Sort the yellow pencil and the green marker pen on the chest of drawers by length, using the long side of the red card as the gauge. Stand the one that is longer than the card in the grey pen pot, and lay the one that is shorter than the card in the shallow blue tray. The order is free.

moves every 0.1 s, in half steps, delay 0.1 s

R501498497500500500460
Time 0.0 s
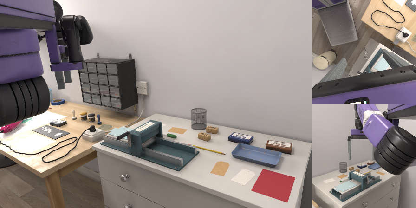C517 R409550476500600500486500599110e341521443

R511500506500502500460e506488504
R529504518499506498460e512476508
R549508529498510496460e525464518
R565512542498514494466e540480538
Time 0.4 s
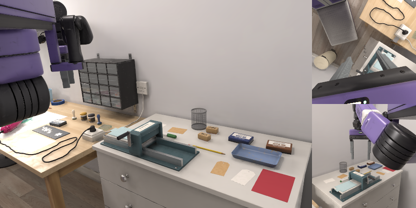C517 R414551479501600499489501599070e343518444

R575514551499516492500e553504554
R582518552499518492500e559514558
R585520553499518492500
R583522554499518492500
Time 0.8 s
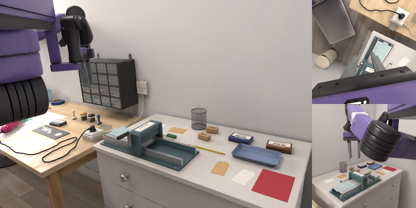C517 R430555491506600497502503600040e354517455

R583526554501518491500
R583528554501518491500e565520542
R582530552500518489500e569522541
R581532553501516491500e569524536
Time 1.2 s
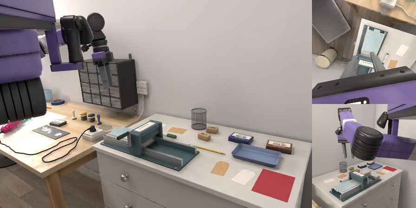C517 R446560502511599494514504599040e369521467

R580536551501516491500e570524532
R579540549501518491500e570526527
R577544550502518490500
R575550549502518490500
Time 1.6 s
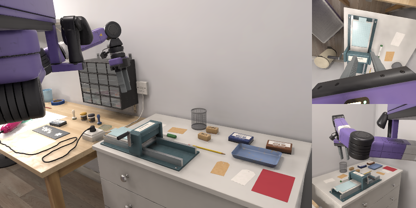C517 R466570515517598491529504596040e385527474

R571554546502516488500
R569560545502516488500
R499496498500500500500
hold
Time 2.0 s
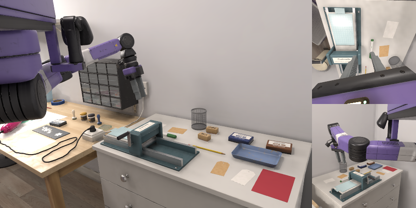C517 R480582525522597488540502592040e401535479

hold
hold
R499498498
hold
R506506500499502498500
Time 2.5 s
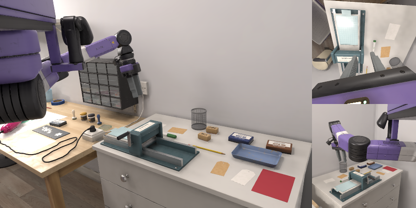C517 R476577522520597489537502593040e398533478

R520522502498506496500e513510505
R535540505498508494500e528522506
R544556508497510493500e540530507
R551566509496514491500
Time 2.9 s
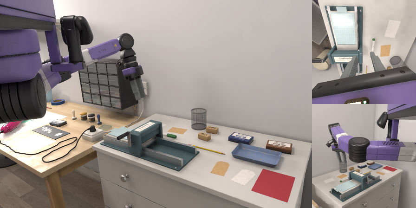C517 R480583523522597487540503592040e401536479

R554570510495514489500
R551576509495514489500
R549580508497514488500
R542576506497514488500e546540492
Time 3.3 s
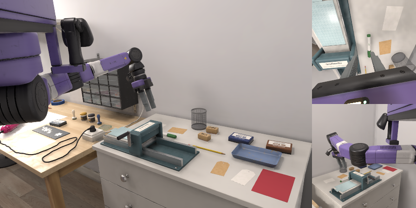C517 R492599526528594481550503587040e413545479

R533570506498512490500e544530492
R523558503499508492500
R513546501500506494500
R504526500500504496500
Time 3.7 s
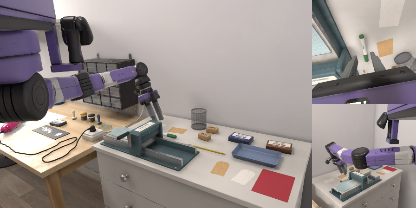C517 R499615527533591475558501582040e423553478

hold
hold
hold
hold
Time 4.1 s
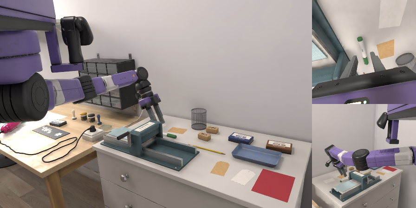C517 R500619528534590475559500581040e424555477

hold
R499496498
R498494496
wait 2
R499500498
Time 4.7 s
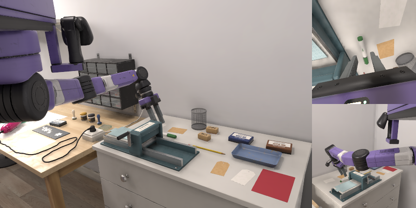C517 R500618528534591475559500581040e424555477

R501516493
R504534490500502500500
R506542489
R507536491
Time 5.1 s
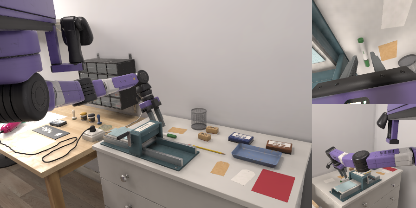C517 R500624526534590474560500580040e424557477

R506524493
R505512496
hold
hold
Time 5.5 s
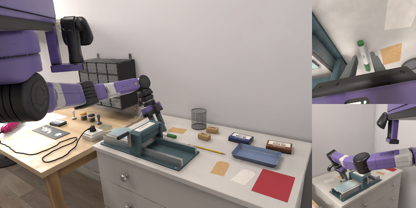C517 R502629525534590474560500580040e426561476

hold
R499500498502500499487
R499502498502500499460
hold
hold
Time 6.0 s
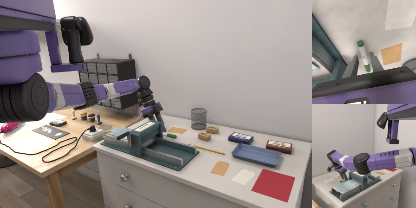C517 R502630525534591475560500580024e425561476

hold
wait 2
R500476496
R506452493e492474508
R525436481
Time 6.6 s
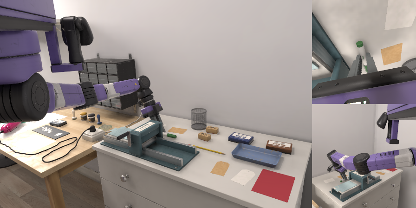C517 R502628525534591475560500580016e424561476

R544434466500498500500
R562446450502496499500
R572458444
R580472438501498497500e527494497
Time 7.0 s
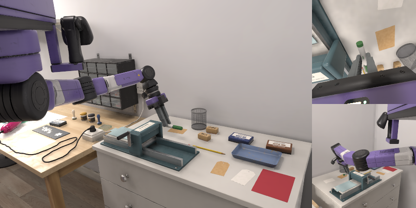C517 R511615519535591477558499581016e424556477

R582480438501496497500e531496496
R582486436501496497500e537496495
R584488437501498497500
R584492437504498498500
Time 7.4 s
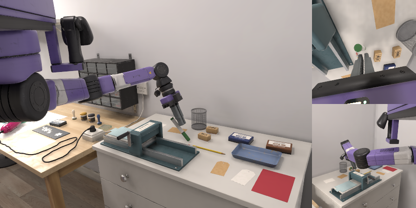C517 R529611506536591478556497582000e431554477

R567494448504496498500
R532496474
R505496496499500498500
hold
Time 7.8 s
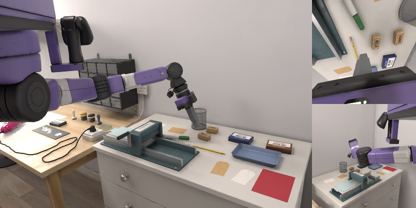C517 R543611496537591481555496584000e440554475

hold
R482496510500496504540
R464496522498492510500
R445498534497490514500
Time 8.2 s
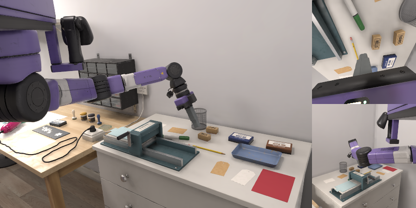C517 R541611497536591480554497584000e439554475

R433500541496488517500
R424504547497486519500
R420512548498484520500e483486507
R422526546498484522500e489490505
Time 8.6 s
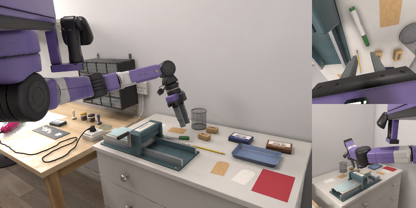C517 R527611506527594480546505589040e435552476

R431538542498484520500e494496500
R451548527499486518500e507512497
R470554512502490514500e513520495
R489550500501496508500e512522493
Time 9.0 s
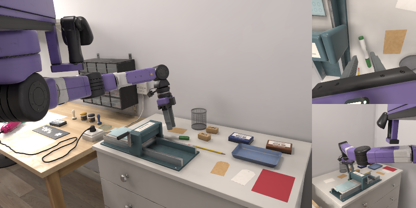C517 R513620515515597481534513593040e434552476

R497538497e507516495
R500524496
R500512496
hold
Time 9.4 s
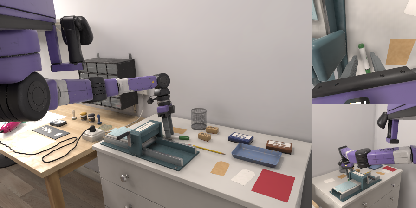C517 R511629515512597481532514594040e436556475

hold
hold
R499496498500498500460
hold
hold
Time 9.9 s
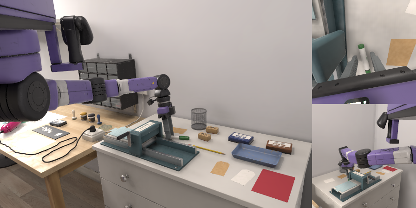C517 R511630515512598482531514594039e436556475

hold
hold
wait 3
R501476497
R506454493502502499500
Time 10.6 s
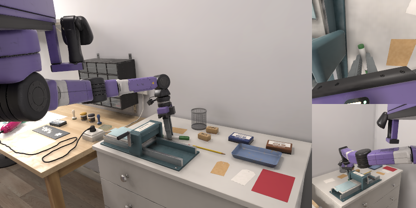C517 R511630515512598481531514594015e435556475

R519438483504504498500
R538434471506504498500
R558442458507504497500
R570458449508506494500e527478497
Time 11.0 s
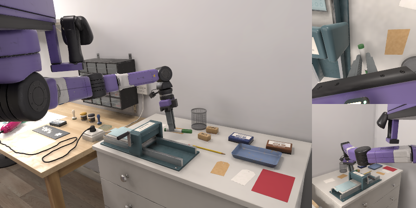C517 R516618511513598484533511594015e435551476

R578472444508506494500e536486492
R580480443508506494500e544504486
R581486440508506494500e551510483
R581490440508504494500e552506480
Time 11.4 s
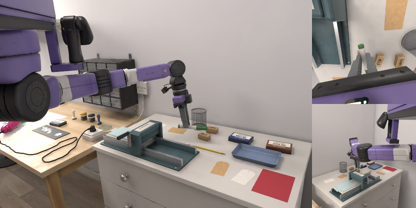C517 R531612502515598489537505593015e443549474

R581494440511504495500
R580496443511506495500
R580498443508506494500
R580500443508506494500
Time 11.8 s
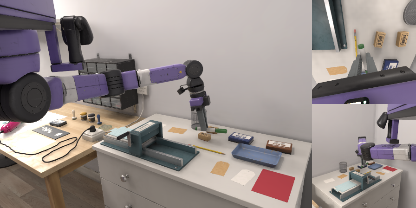C517 R551611488518598496541496591015e456549470

R581504440511506495500
R581504440511504495500e565494458
R581506440508504494500e563490454
R578508444509506496500
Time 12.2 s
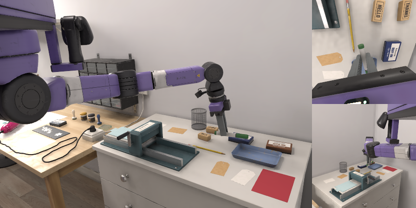C517 R567612477521598501544489589015e470549461

R572508448509506496500
R564510452509504496500
R548512465507504497500
R533512475505502496500
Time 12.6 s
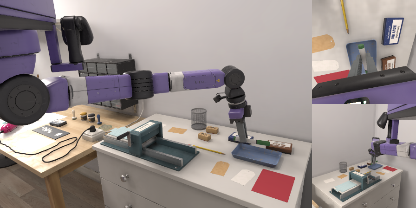C517 R585615464524597507548482586015e485548449

R515506489503500497500
hold
hold
hold
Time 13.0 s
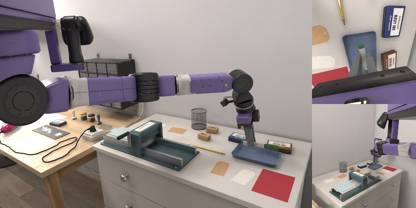C517 R590617461525596509548479585015e488549444

R497512499
R496528500500502500500
R497536499
R497534499
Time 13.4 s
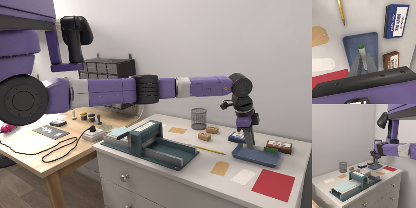C517 R590622461525596509549479585015e488551444

R499526498
R499518498
R499510498
R499506498
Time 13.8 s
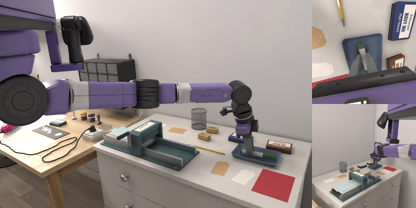C517 R590628461525596509549479585015e488554443

hold
hold
hold
R497496499500500500514
R499496498500500500513
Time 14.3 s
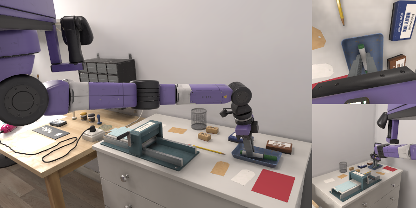C517 R590629461525596509549479585015e488555443

hold
R499496498
hold
hold
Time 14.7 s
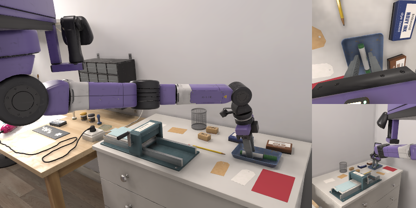C517 R590629461525596509549479585028e488555443

hold
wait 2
R492476501500500500512
R481456506501500502500e486476528
R461444516502502510500
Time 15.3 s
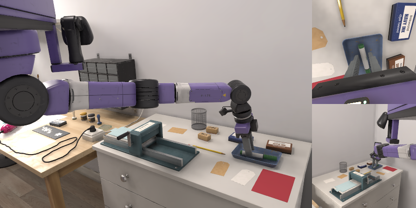C517 R589626462525596509549479585028e488555444

R438446524502504521500
R420454531501506528500
R407468537502506530500
R403496538502506532500
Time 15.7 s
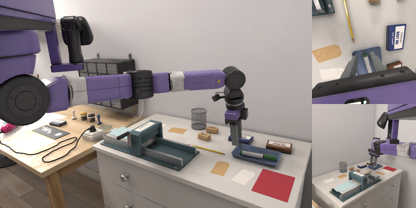C517 R574616468510599510554486583040e483547450

R409522536500506532500e488500512
R430544525501506528500e501512497
R453554517500504522500e513522484
R474552506499502513500
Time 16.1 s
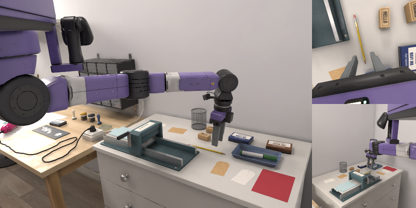C517 R558622474490599511560497580040e480548454

R488542503
R496526502
R498514501
hold
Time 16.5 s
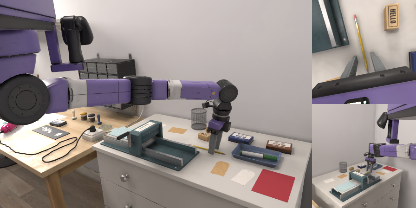C517 R555630475486599510560500580040e482552451

R497498499
hold
hold
R499496498500500500460
hold
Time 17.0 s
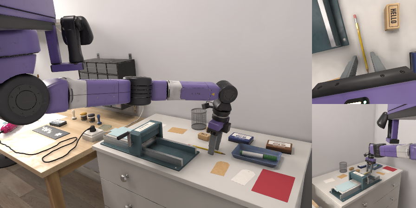C517 R555631476486599510560500580040e482553451

hold
hold
hold
hold
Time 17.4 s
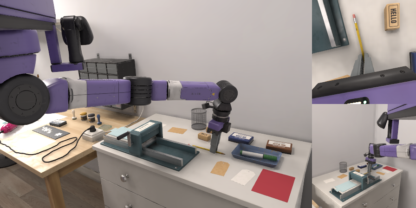C517 R555631475486599510560500580006e482553451

hold
hold
R500474500502500499500
R499452503503498497500
R502438510503492486500
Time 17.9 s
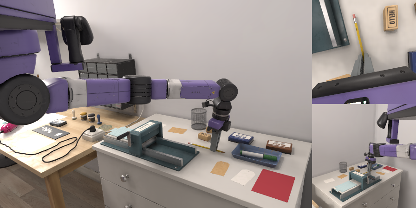C517 R555628476487599511560499580005e481552451

R505436517503486477500e447476550
R505434528503482471500
R505436537502480469500e441498546
R506438545502480469500
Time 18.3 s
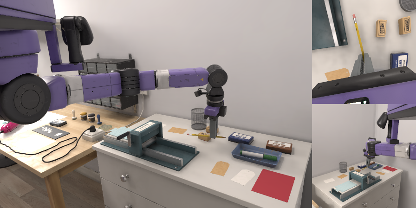C517 R556614481503599513549487586005e471547461

R507440549502480469500
R506442552501482467500
R505446554500482468500
R506448556497482467500
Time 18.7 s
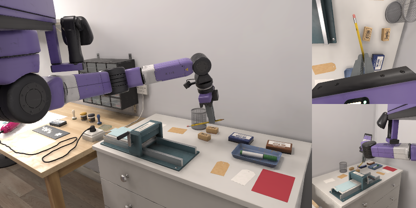C517 R557602492525595517532476592005e458547469

R507448558497482467500
R506448560497482467500
R505450559497484467500e457510516
R504452561497484467500e458510513
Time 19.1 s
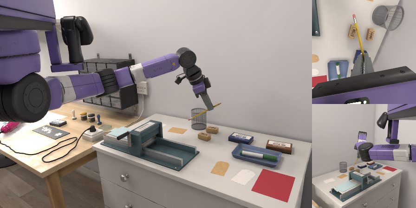C517 R559591506545587519512473595005e448549473

R505452563494484466500e465514510
R506454562492484466500
R505456563492486466500
R505458563492486464500
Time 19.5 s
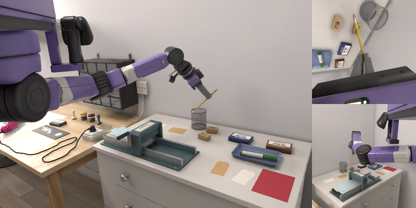C517 R560582520563575522494477597005e441552475

R504458566490486465500
R504462566490488465500
R504464568490490465500
R503472564491490469500e506510498
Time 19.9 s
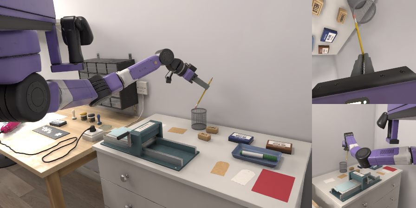C517 R561574535578558523480488597005e438556475

R502480556491492473500
R500494541493494477500
R501506523495496483500
R501506508
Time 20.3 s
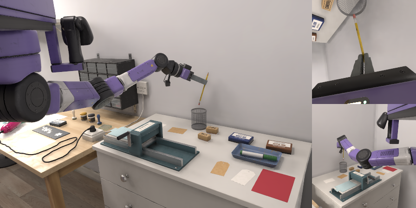C517 R561571546587544524474499597005e441559473

R500500500499498498500
hold
hold
R497516499
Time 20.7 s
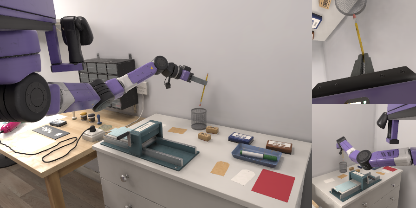C517 R561572547587542525473500596005e441561473

R497538499
R497554497
R497560497
R499564498
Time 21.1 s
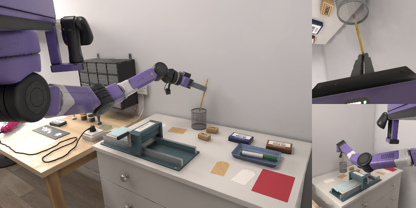C517 R561582547587542524473500596005e441565472

R499564498
R499556498e505520491
R499546498e503514492
R499532498
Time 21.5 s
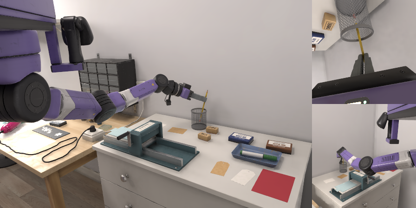C517 R561596547587542524473500596005e442571469

R498524496
R499514498
R499506498
R499500498
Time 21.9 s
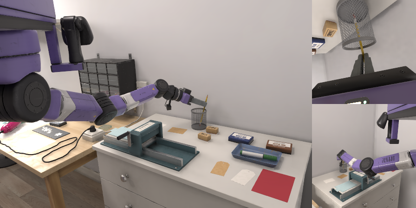C517 R561601547587542524473500596005e443573468

hold
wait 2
R499496498500500500534
hold
hold
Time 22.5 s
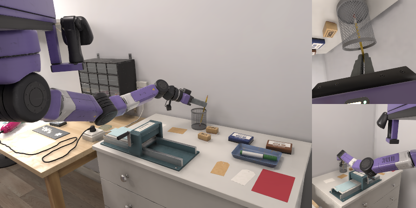C517 R561601547587542524473500596005e443573468

hold
hold
hold
R491490495
